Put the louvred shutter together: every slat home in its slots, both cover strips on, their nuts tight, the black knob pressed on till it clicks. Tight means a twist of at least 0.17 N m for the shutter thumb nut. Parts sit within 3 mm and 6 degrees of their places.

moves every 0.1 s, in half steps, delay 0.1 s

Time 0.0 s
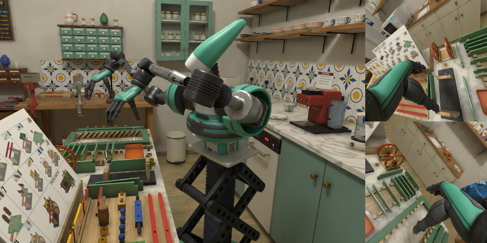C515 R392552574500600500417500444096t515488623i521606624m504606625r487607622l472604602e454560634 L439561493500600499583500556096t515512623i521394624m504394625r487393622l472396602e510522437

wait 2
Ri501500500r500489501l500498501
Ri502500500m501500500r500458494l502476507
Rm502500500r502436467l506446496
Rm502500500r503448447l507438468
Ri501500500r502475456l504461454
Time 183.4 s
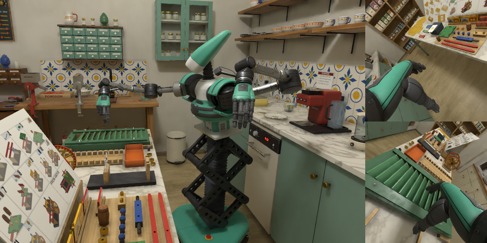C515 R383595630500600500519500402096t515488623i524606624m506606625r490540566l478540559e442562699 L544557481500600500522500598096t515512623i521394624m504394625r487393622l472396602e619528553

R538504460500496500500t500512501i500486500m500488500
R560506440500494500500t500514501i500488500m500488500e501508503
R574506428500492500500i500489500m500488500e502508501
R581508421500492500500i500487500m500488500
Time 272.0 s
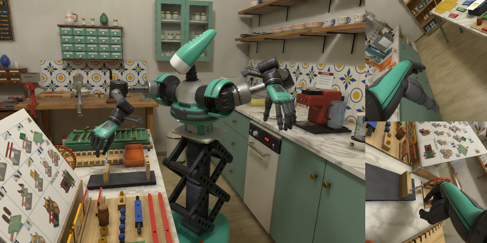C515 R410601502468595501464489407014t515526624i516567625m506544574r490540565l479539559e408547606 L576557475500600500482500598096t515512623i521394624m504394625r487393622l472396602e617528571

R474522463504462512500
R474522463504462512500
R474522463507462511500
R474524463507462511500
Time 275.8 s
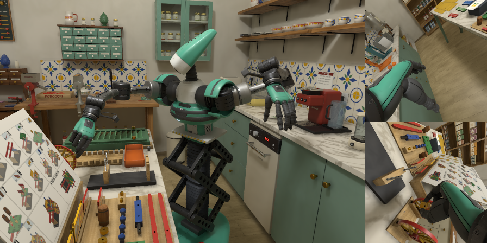C515 R395590484453586481537500407008t515531624i515563625m506544568r490540560l479540554e413547599 L576557475500600500482500598096t515512623i521394624m504394625r487393622l472396602e617528571

R453432562500522500500m500500497l500501498
R445468574502526501500
R441500581502526501500m500501498r499501499e464482567
R440534578501526498500
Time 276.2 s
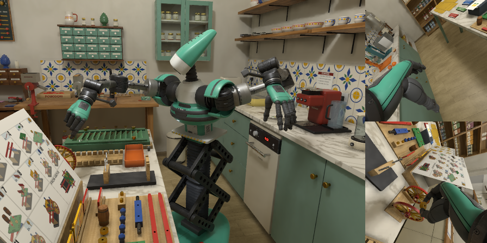C515 R386577496451586488523500403008t515531624i516563625m506544564r490541557l479540552e407539609 L576557475500600500482500598096t515512623i521394624m504394625r487393622l472396602e617528571

R444552573501524498500m500501499r500501499l500501499
R448566567501524498500
R450566563500522500500
R457556556500520500500t502515496r500501499
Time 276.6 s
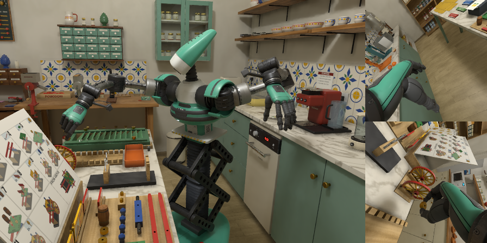C515 R374586511450587496507500400008t515531624i516563625m506545563r490542557l478541551e401541621 L576557475500600500482500598096t515512623i521394624m504394625r487393622l472396602e617528571

R467544546502514501500
R483524525502508501500
R494510510e500494504
Re501492498
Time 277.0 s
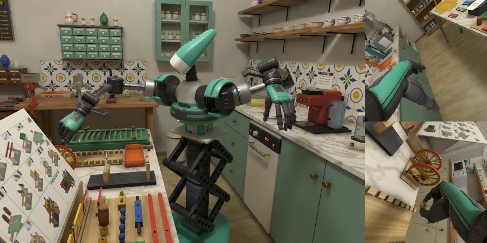C515 R367595521450586502496500400008t516531624i516563625m506545563r490542556l478542551e398544628 L576557476500600500482500598096t515512623i521394624m504394625r487393622l472396602e617528571

hold
hold
B498498501
B491492500
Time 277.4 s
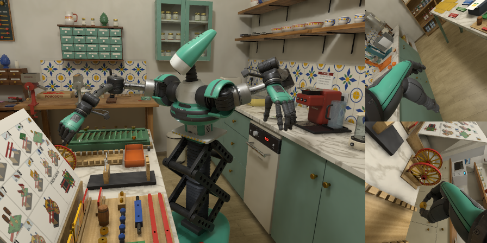C515 R367595521450586502496500400008t516531624i516563625m506545563r490543556l478542551e398543628 L576557475500600500482500598096t515512623i521394624m504394625r487393622l472396602e617528571

B482484500
B472477499
B465471500
B460467499
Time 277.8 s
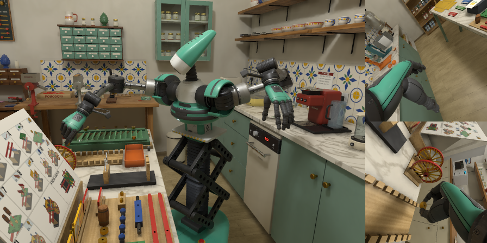C515 R368596528450586503496501400008t516531624i516563625m506545563r490543556l478542551e399543636 L576558483500600500482500598096t515512623i521394624m504394625r487393622l472396602e617528579

B459465500
B461467499
B466471500
B473477499
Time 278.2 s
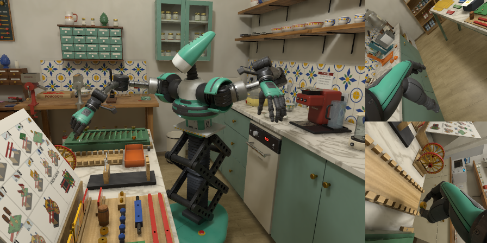C515 R370595550450586502496500400008t516531624i516563625m506545563r490543556l478542551e400543657 L578557505500600500482500598096t515512623i521394624m504394625r487393622l472396602e619528600

B481484500
B491492500
hold
hold
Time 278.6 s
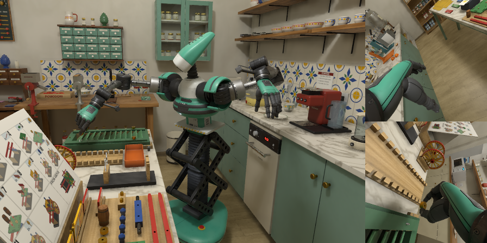C515 R370595562450586502496500400008t516531624i516563625m506545563r490543556l478542551e401543668 L579557516500600499482501598096t515512623i521394624m504394625r487393622l472396602e620528610

hold
hold
hold
R490506517500506500500
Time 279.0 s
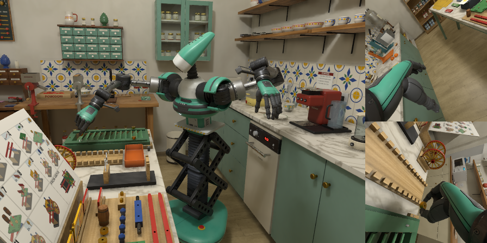C515 R370596561450586502496500400008t516531624i516563625m506545563r490543556l478542551e401543668 L579557515500600500482500598096t515512623i521394624m504394625r487393622l472396602e620528610

R477516533500510500500
R466526552500516500500
R462526559500518500500
R465522554500516500500
